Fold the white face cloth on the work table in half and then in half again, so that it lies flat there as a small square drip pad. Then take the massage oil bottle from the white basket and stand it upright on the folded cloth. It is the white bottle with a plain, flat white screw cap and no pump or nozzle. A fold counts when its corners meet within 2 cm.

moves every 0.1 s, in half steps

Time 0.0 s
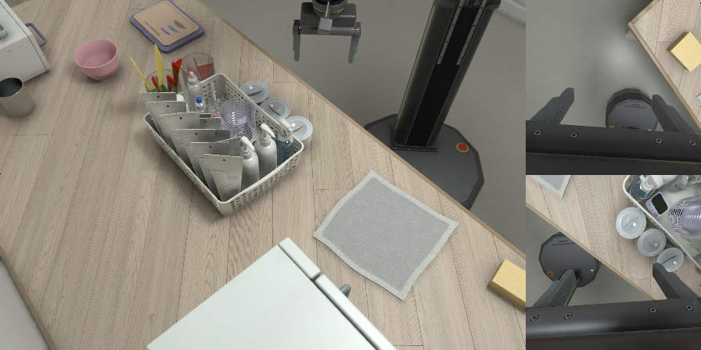C555 R529678450500600500400500508110e489608510 L681683348500600500400500509110e695655415

R502498504500500500460 L502498502
R504500496496502500460
R510504484492508502460
R517510472488514502460
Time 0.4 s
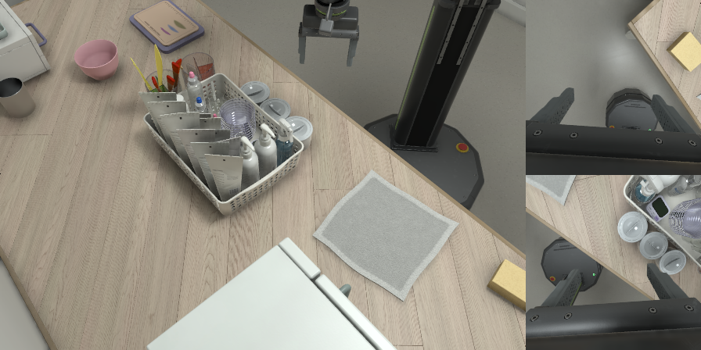C555 R530679448500600496401500513087e490615511 L681683348500600500400500509110e695655415

R523516459482518502460
R527520449478522503460
R532522443476526503466
R534524439476526503500
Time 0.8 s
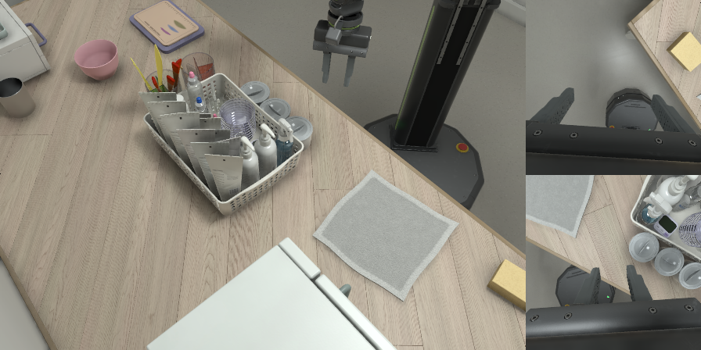C555 R536684435496598480405502530032e501647508 L681683348500600500400500509110e695655415

R536524437476526501500
R538526435478528501500
R540528433482530502500
R544530427484530500500
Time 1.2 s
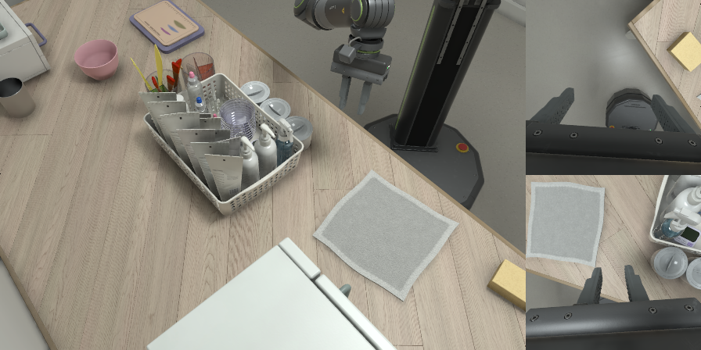C555 R544691420489594467413507549032e527676498 L681683348500600500400500509110e695655415

R546534423486530498500
R546536421490528498500
R546536421494526498500
R546536421498524498500
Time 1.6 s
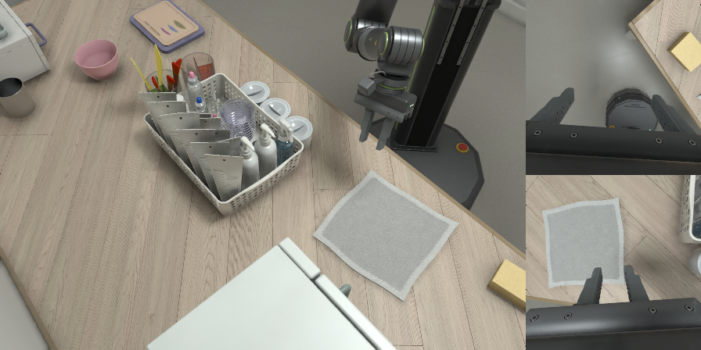C555 R554699402484592465426512566032e558688485 L681683348500600500400500509110e695655415

R546536423500520498500
R548538423502514496500
R548538423506510496500
R546538423508506498500
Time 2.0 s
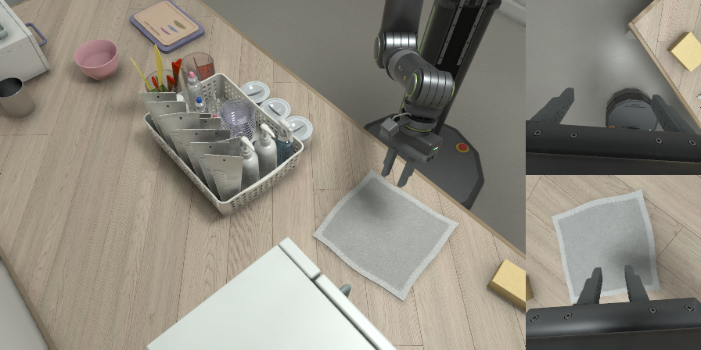C555 R565708385483594471434511574032e574686470 L681683348500600500400500509110e695655415

R544538423510502500500
R544536423510496502500
R546536425510492504500
R544536427512488506500
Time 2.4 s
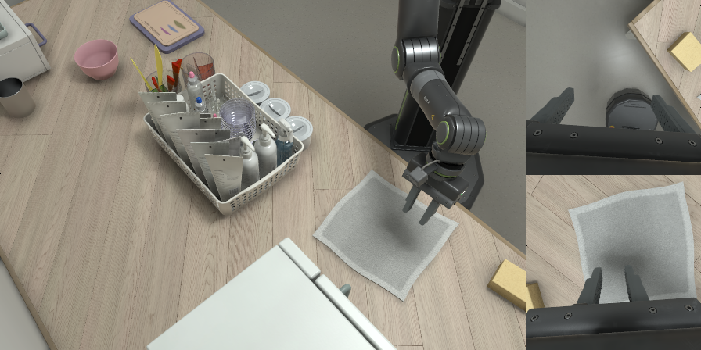C555 R575716367481596479431502572032e581679453 L681683348500600500400500509110e695655415

R540534429512486506500
R532528443508486506500
R521520461506490504500
R509510478
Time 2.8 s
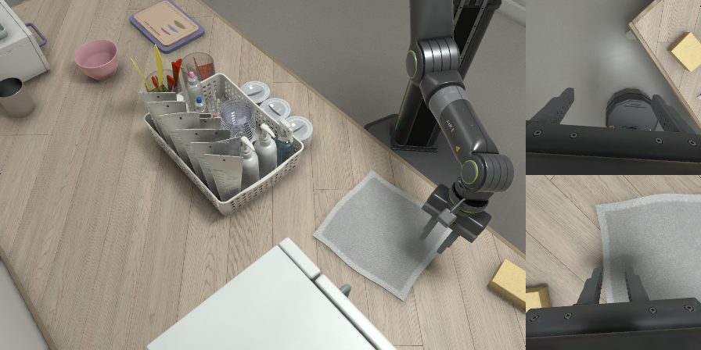C555 R582722355479596484425494566032e584669439 L681683348500600500400500509110e695655415

R500502494500498500500
hold
R498498504
hold
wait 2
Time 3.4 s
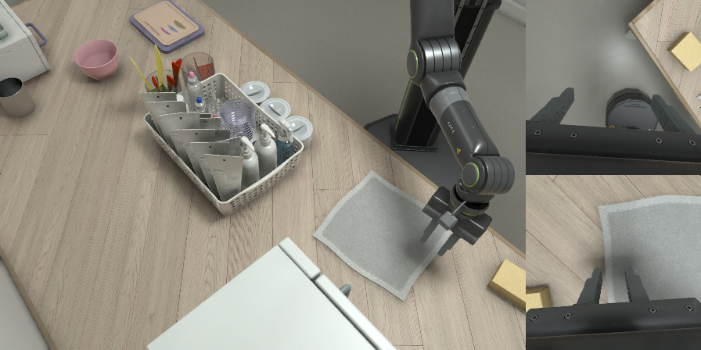C555 R582722355479596484424494565032e584668437 L681683348500600500400500509110e695655415

R498498504
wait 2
R498500504
R498514500
R498530496
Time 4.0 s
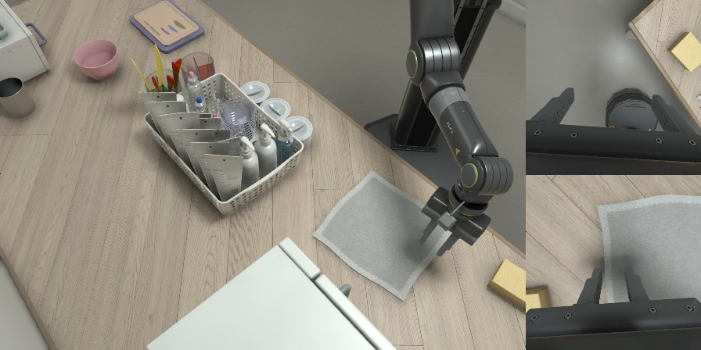C555 R582723355479596484425494565032e584667437 L681683348500600500400500509110e695655415

R496542492
R496548492498498500500
R496540496
R498528500
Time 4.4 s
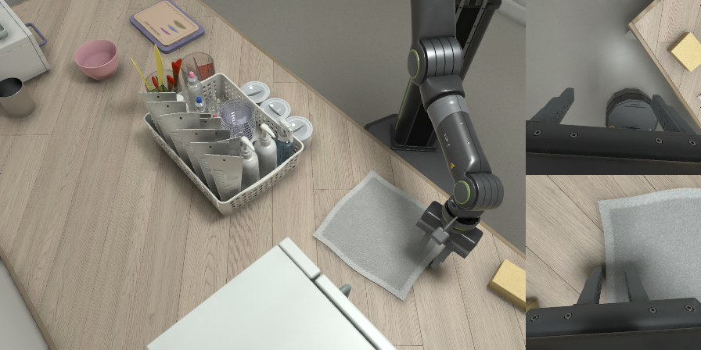C555 R581734353479596484424494565032e584664434 L681683348500600500400500509110e695655415

R500520502
R500516504
R498508504
hold
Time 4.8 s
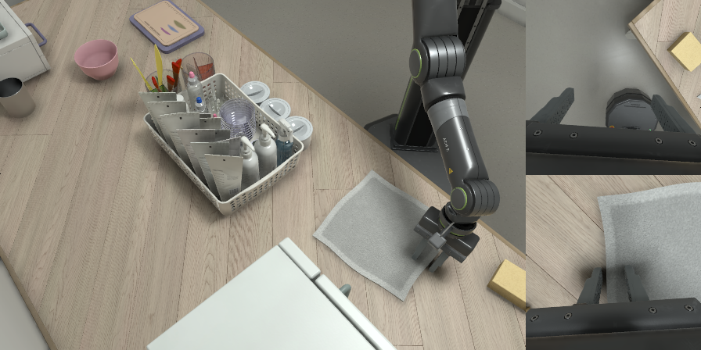C555 R581737353479596483424495565032e584663432 L681683348500600500400500509110e695655415

hold
hold
R496500506500500498492
R494500508498500496484
R494502510
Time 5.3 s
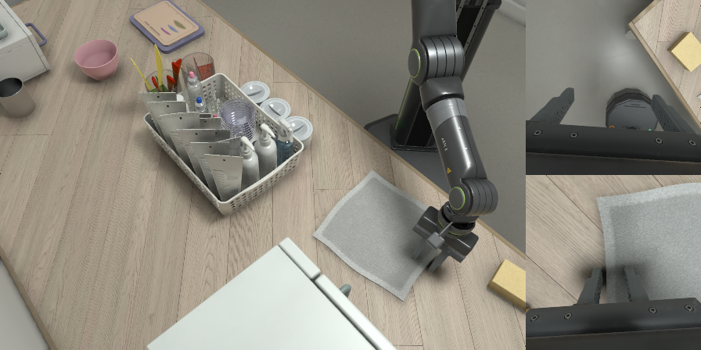C555 R581737353480596483424495565032e583664433 L681683348500600500400500509110e695655415

R492502512498500498477
R492502514498500496500
R494502512498500496490
R494502510498500498495
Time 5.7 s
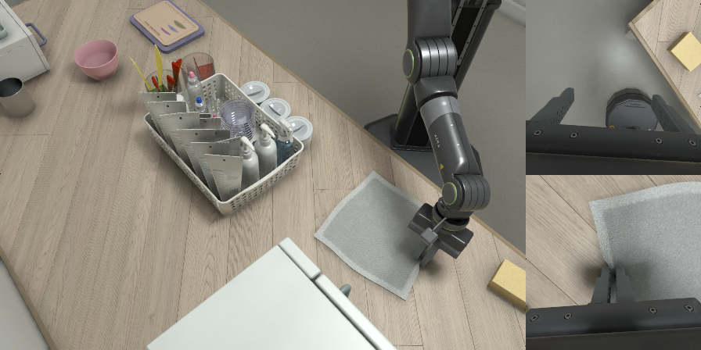C555 R579737354482597481424499565008e582667436 L681683348500600500400500509110e695655415

R494502510498500496500
R494500510496500494500
R492496512492500490494
R488490514486500484494
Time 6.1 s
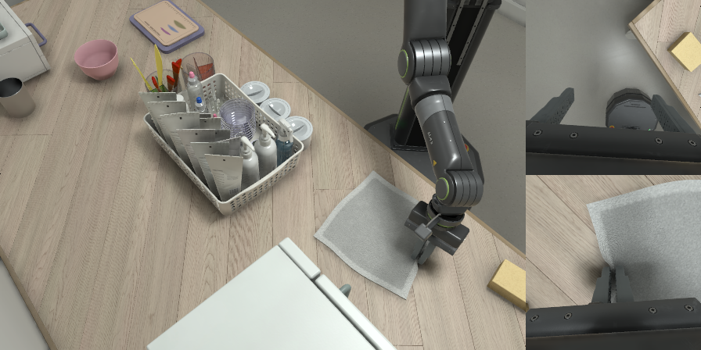C555 R578737355486596477424505565004e580670440 L681683348500600500400500509110e695655415

R486484516483500480495
R486482516481500477500
R484484518481500475500
R479484519479500475500
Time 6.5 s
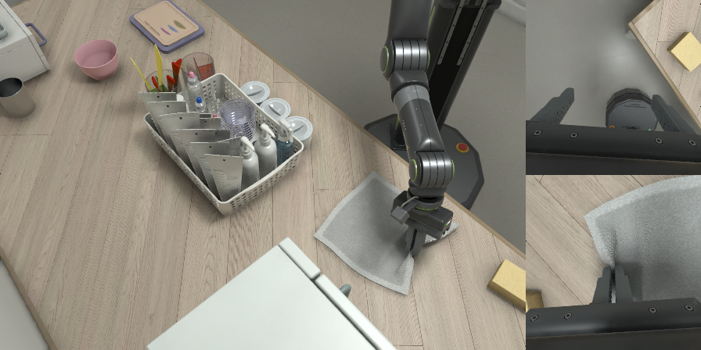C555 R575734358503593464427526563005e573678452 L681683348500600500400500509110e695655415

R477484519479500475500
R473486523481500477500
R471486525483500480500
R475488523486500484500
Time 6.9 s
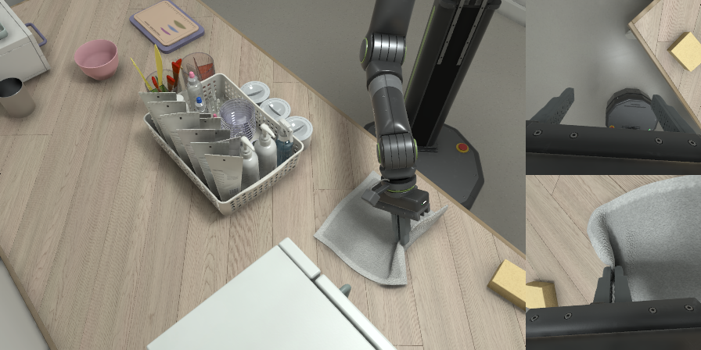C555 R569731363517585451433547558004e563683464 L681683348500600500400500509110e695655415

R484492518490500490500
R492496510494500494500
hold
hold
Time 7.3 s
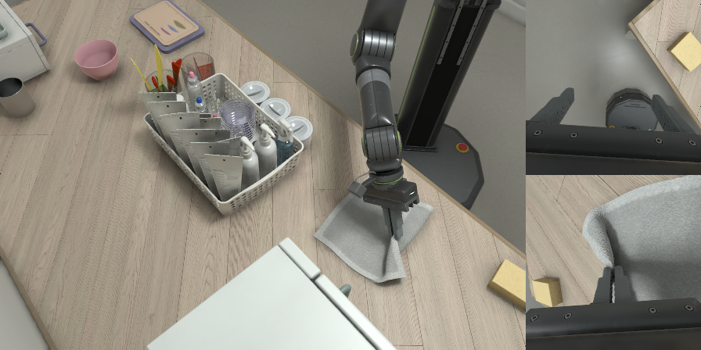C555 R567730365522582447436553555004e560684468 L681683348500600500400500509110e695655415

hold
hold
hold
R502496502
hold
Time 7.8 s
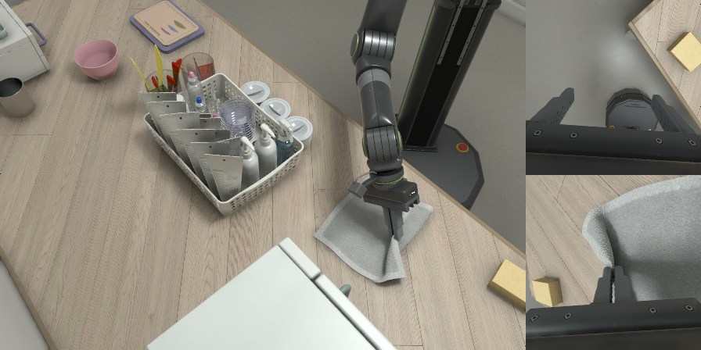C555 R567730365522582447436553555004e560684468 L681683348500600500400500509110e695655415

hold
hold
R488496514500500500500
R471494525502500502500
R453494539504498504500
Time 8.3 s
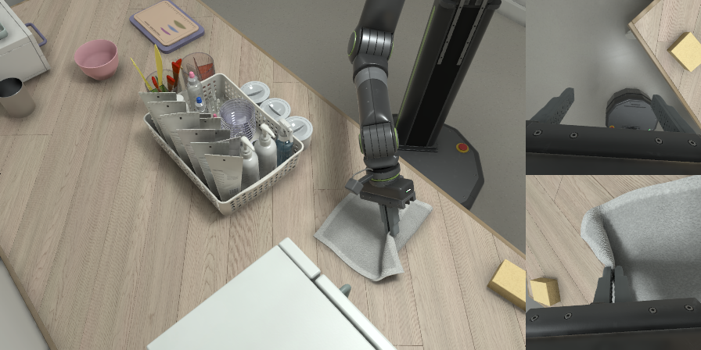C555 R565729367521582447435552556004e557685470 L681683348500600500400500509110e695655415

R443494548504498506500
R437496552504500506500
R439498550506500506500
R445510545506500506500
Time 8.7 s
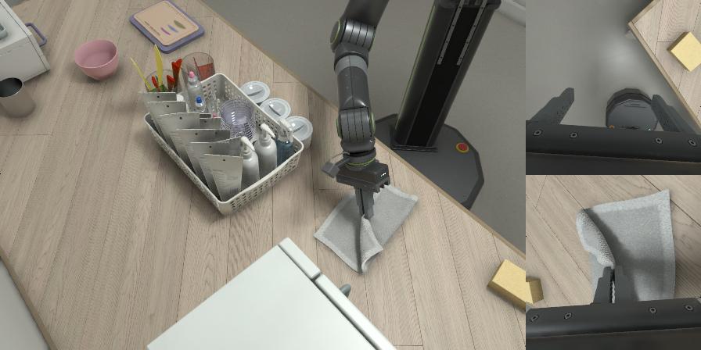C555 R550728378517586451432546557004e547684479 L681683348500600500400500509110e695655415

R455522539506500506500
R467526529504500506500
R477522521504500506500
R488512512
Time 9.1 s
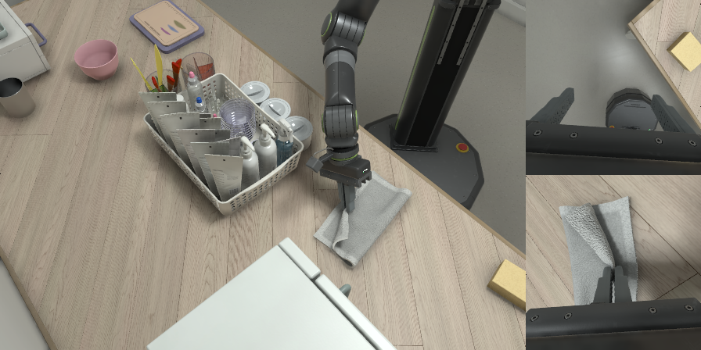C555 R542734385514588454431541559004e543683483 L681683348500600500400500509110e695655415

hold
hold
hold
hold
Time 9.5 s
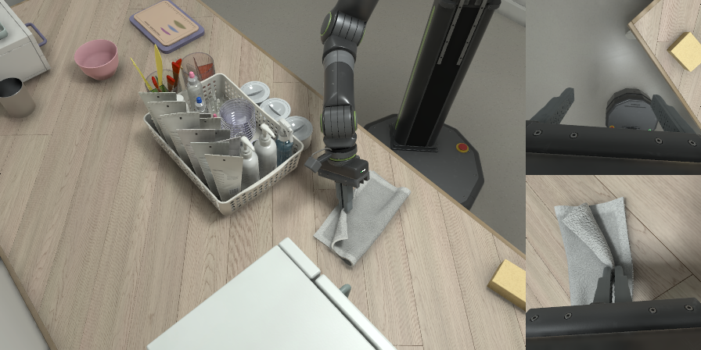C555 R542734385513588455430541559004e543683484 L681683348500600500400500509110e695655415

R502498502500500500519
hold
hold
hold
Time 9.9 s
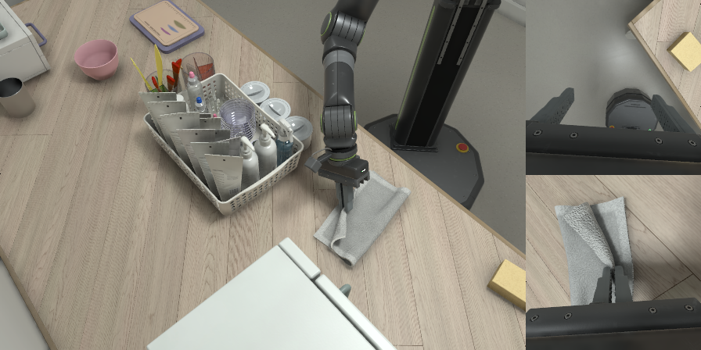C555 R542734385513588455430541559012e543683484 L681683348500600500400500509110e695655415

hold
hold
R500496502
R494486508502500504500
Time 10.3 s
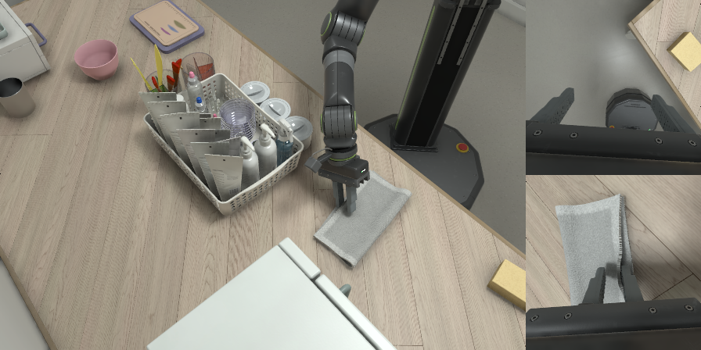C555 R542734385513588455430541559023e543683484 L681683348500600500400500509110e695655415

R486474516506500508500
R482460518510502512500
R484452518514500514500
R490450510516500516500
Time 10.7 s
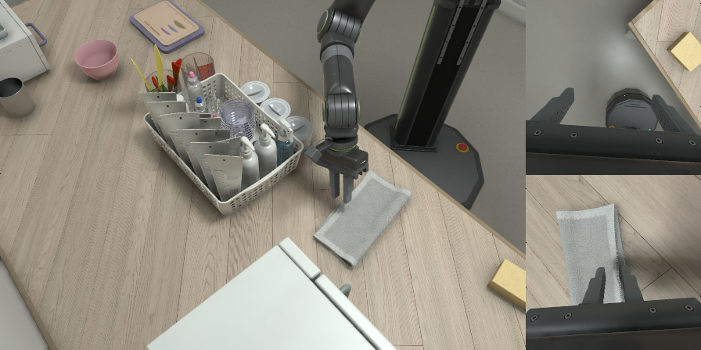C555 R539728388507591460428532562023e540682483 L681683348500600500400500509110e695655415

R498454502516500518500
R502464500512500516500
R502476502508500510500
R502486502
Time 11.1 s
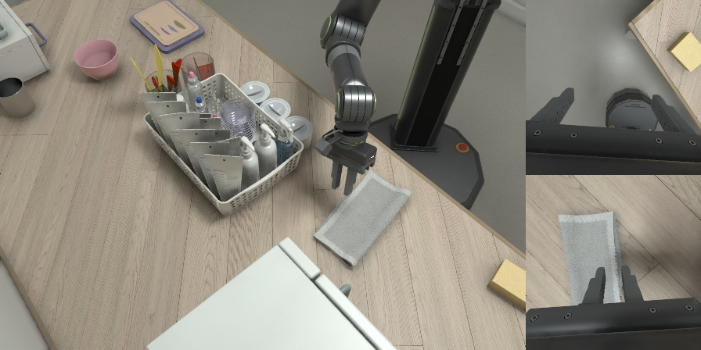C555 R538719389496595469425517564023e542682478 L681683348500600500400500509110e695655415

hold
hold
hold
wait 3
R502500500
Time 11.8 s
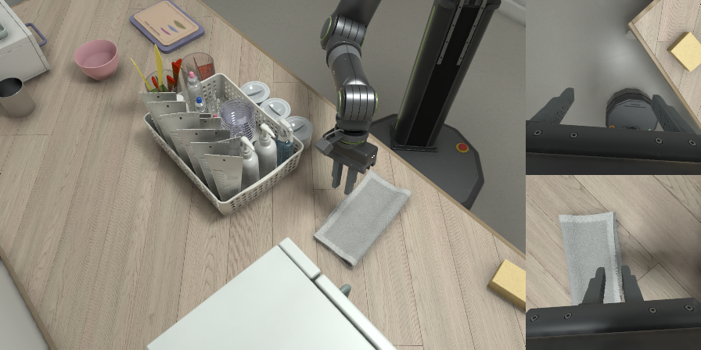C555 R538718389495595470425516564023e542682477 L681683348500600500400500509110e695655415

hold
R502498502
hold
hold
R506498504500494502516
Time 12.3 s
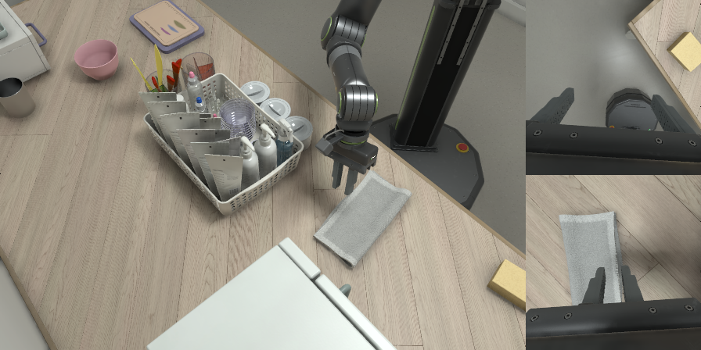C555 R538719389495595470425516564023e543682477 L681683348500600500400500509110e695655415

R510498506500486504500
R516500508498478504500
R518500510498472506500
R520500513498468506500
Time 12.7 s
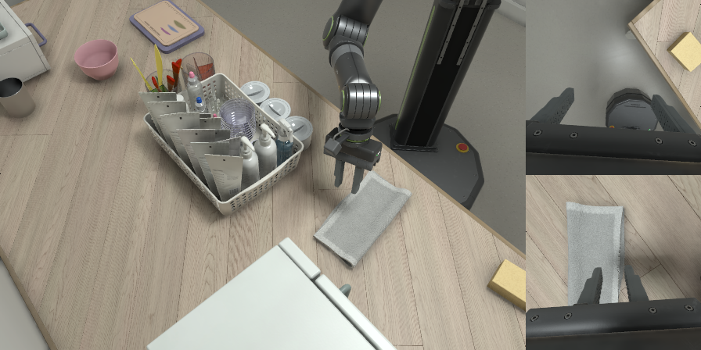C555 R541719390497595469415514551038e544683479 L681683348500600500400500509110e695655415

R522500513498466506500
R524500513498466506500
R524500511498466506500
R524500511498466506500
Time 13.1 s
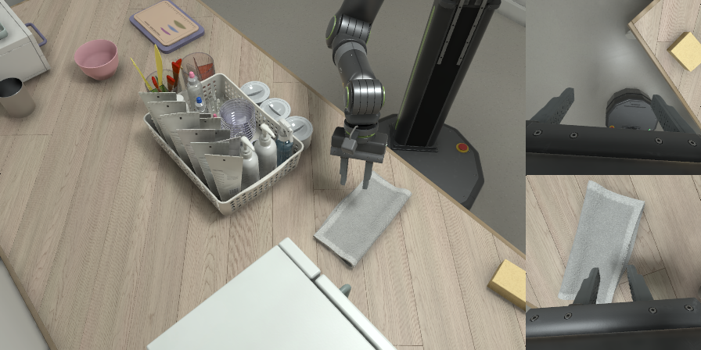C555 R545719392500594467405511530039e547684482 L681683348500600500400500509110e695655415

R522502513498466508500
R522502513498466508500
R524502513500466506500
R524502515500466506500
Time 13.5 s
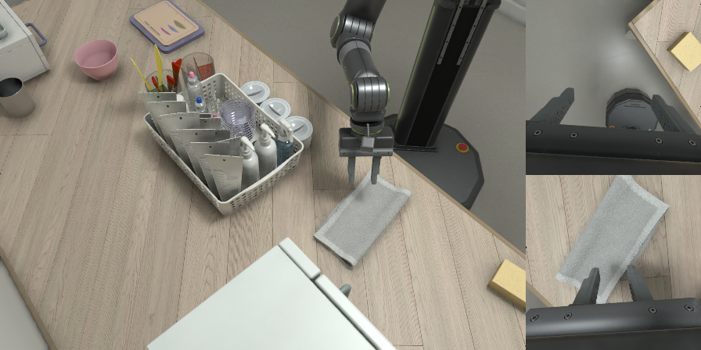C555 R551720395505594467400505501039e549686484 L681683348500600500400500509110e695655415

R522502513498466506500
R522504513498466506500
R522506513498466506500
R524506515498466506500
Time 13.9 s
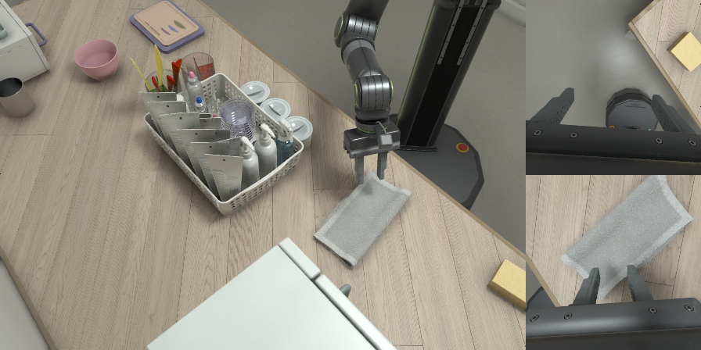C555 R556721397509594467403500474039e552687487 L681683348500600500400500509110e695655415

R522504515498466506500
R522504513498466506500
R524506513498466506500
R524508513498466508500
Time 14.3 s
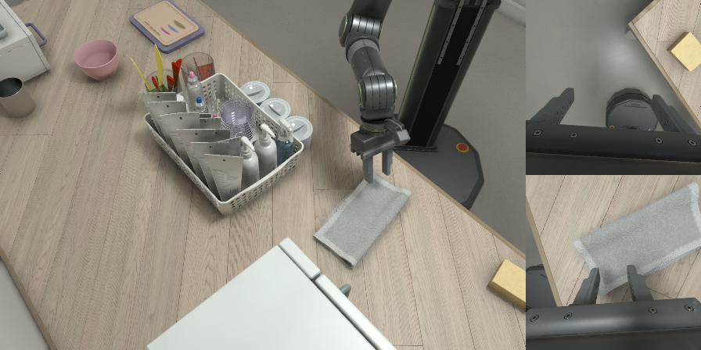C555 R561723400513594469414495449039e555688489 L681683348500600500400500509110e695655415

R522506515498466508500
R520506515500468506500
R518506512500470504500
R514504508498478504500
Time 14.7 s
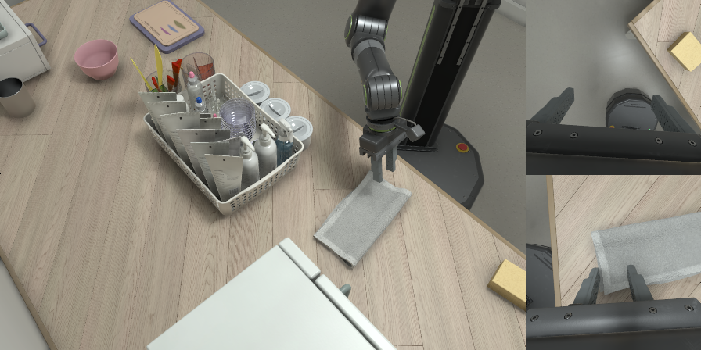C555 R565724402516595472429491430039e559689490 L681683348500600500400500509110e695655415

R510502506498486504500
R506500504500492502500
hold
hold
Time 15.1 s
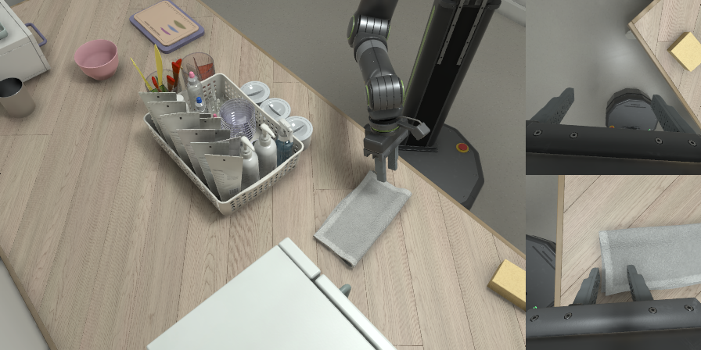C555 R566725403517595472435490425039e560689490 L681683348500600500400500509110e695655415

hold
hold
hold
R498498502
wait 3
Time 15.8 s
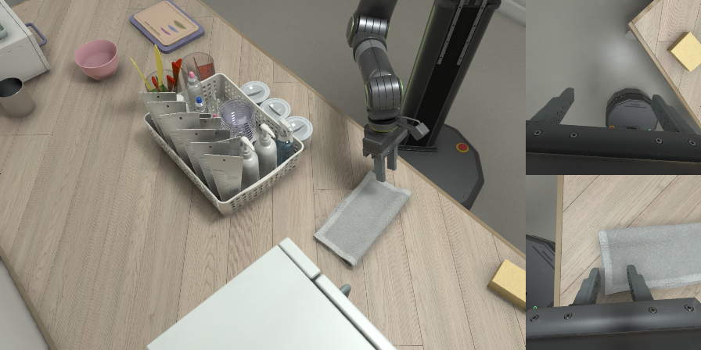C555 R566725403517595472435490425039e560689490 L681683348500600500400500509110e695655415

R504518504
R506538508
R506546508
R506544508
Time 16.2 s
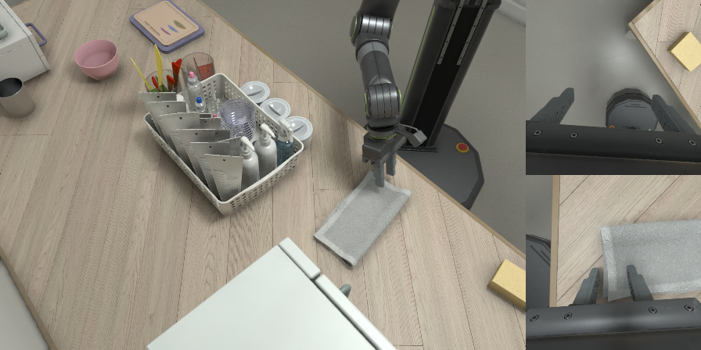C555 R567733404517595472435490425039e562690492 L681683348500600500400500509110e695655415

R504534504
R502524502500500500490
R498512498502500498500
R494504496504500496481
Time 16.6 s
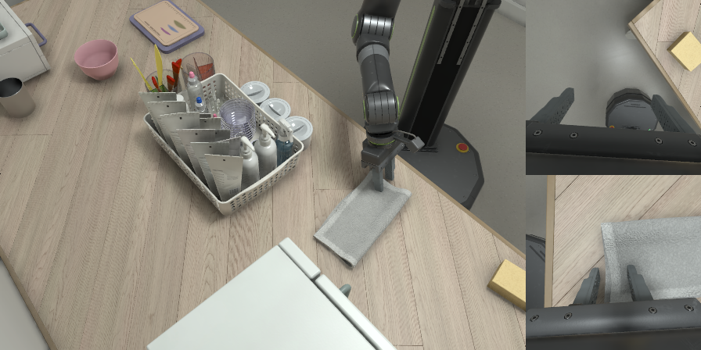C555 R567737404518595473435491425038e563690492 L681683348500600500400500509110e695655415

R492504494504500496500
R494504494506500496472
R494504496506500494500
R496506500506500494491
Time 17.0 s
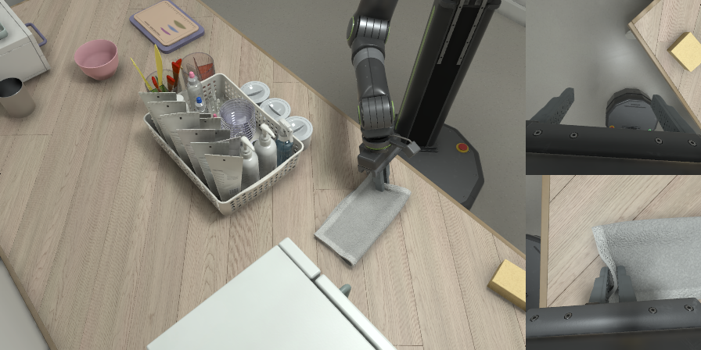C555 R566737402520595476435495424011e560689489 L681683348500600500400500509110e695655415

R494506500508500494494
R494506498508502494500
R492504496508502494500
R492498496512500492500
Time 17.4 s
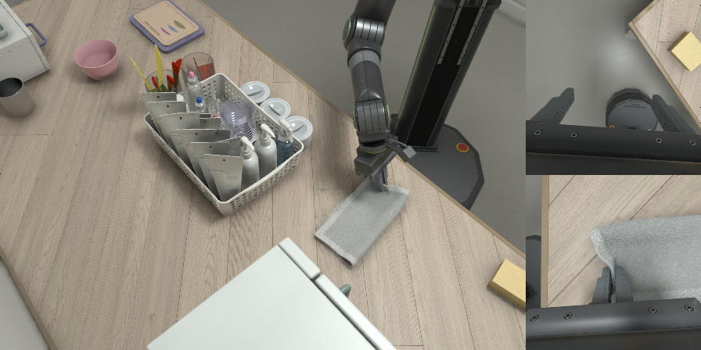C555 R565736401524595480434501425006e557688485 L681683348500600500400500509110e695655415

R490490494516500486500
R486482490520500483490
R482476484523500481500 L500498504
R481470477523500479500
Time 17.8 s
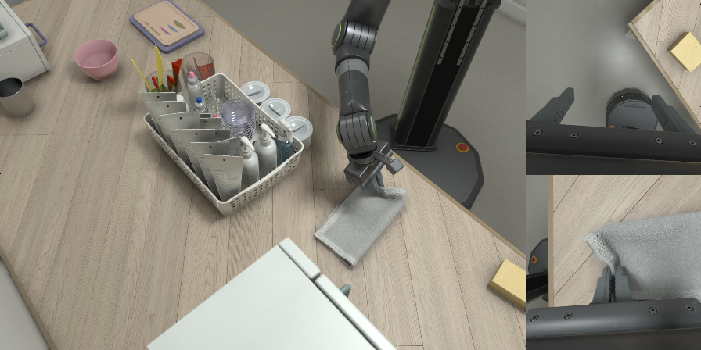C555 R562733398536593494435520426005e549684475 L681683348500600500400500509110e695655415

R477468473520500483500
R475470471514500488500
R477474473506500494500
R481480479502500498500
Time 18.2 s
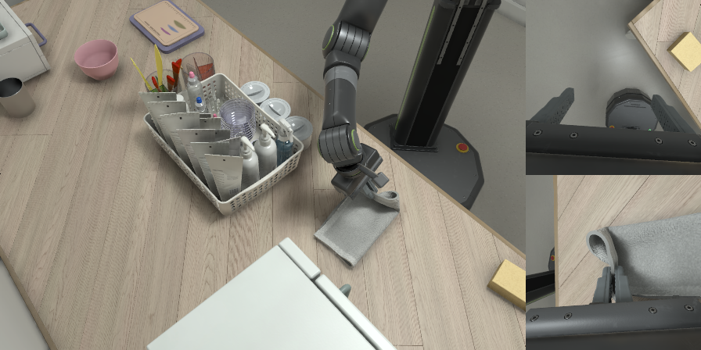C555 R556727391545589504438534429005e542677463 L681683348500600500400500509110e695655415

R490488490
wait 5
R502498502
hold
hold
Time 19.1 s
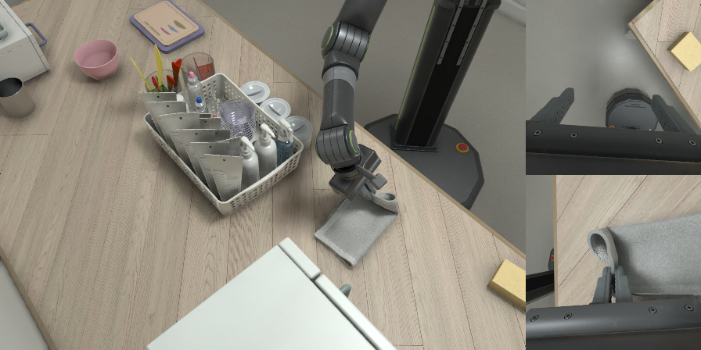C555 R555726390545589504438534429005e542676461 L681683348500600500400500509110e695655415

R496490494496500504500
R486480484490500508500
R477472473484500514500
R471470467480500517500
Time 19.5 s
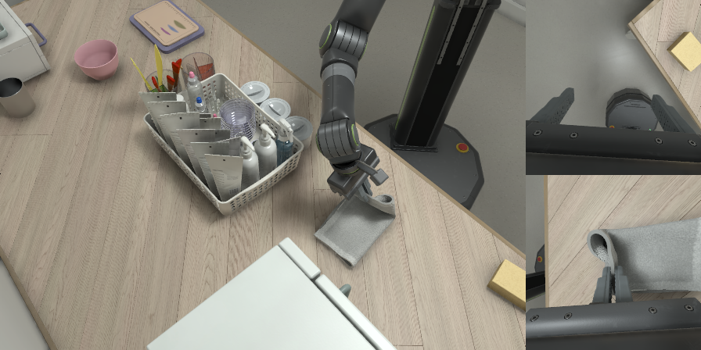C555 R551722385537593495436522427005e540675461 L681683348500600500400500509110e695655415

R467480461477500521500
R465496459473500521500
R465512459473500521500
R463524461475500521500
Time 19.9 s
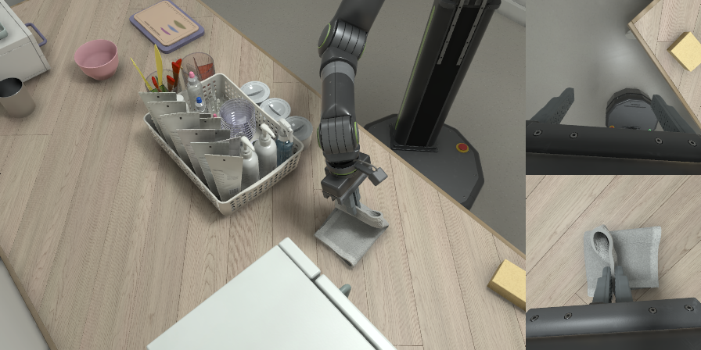C555 R543723376522595478434498425005e540675461 L681683348500600500400500509110e695655415

R467532461477500521500
R471538465477500519500
R479534473482500514500
R484526484488502510500
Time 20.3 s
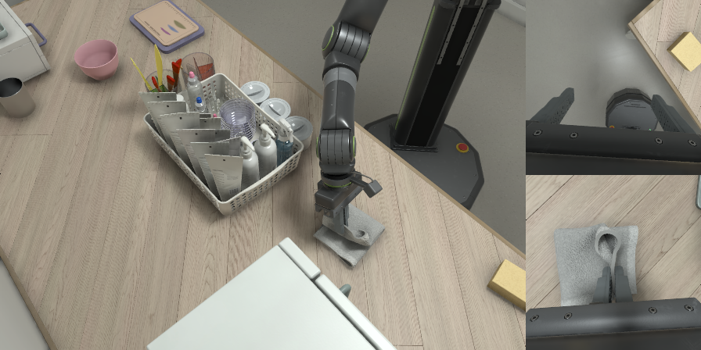C555 R537731369511593465436480426005e542676461 L681683348500600500400500509110e695655415

R492512492
R500502500498500502500
hold
hold
R498498498
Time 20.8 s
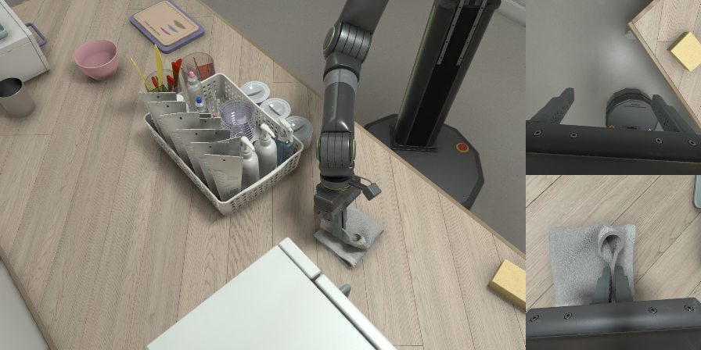C555 R536732368510593464436478426005e543676461 L681683348500600500400500509110e695655415

R496498496498500502531
R496496498
R498498502500500500500
R500498502
